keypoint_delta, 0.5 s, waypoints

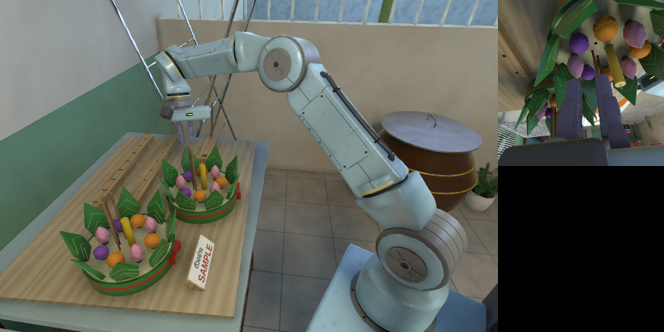R -175 380 685, 8 95 -30, 99 -5 11, 13. Base. Camera 547, 0 56 83, 100 -1 0

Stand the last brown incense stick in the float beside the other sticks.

R527482558467506542470506504 B500500500
